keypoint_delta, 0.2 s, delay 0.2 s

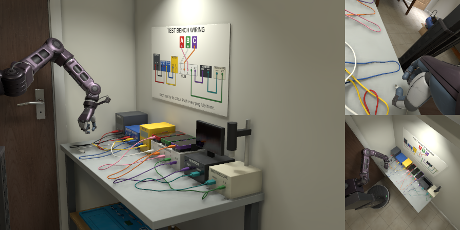R -376 427 1785, 13 98 11, -38 16 -91, 11, tips 15 23 91, 14 56 91, 6 37 62, -8 34 55, -18 33 50. Base. Camera 523, 0 19 98, 100 0 0

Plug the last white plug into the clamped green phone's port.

R454484535491508454478499472t499500500i500500500m500500499r500500500l500500500 B500500500
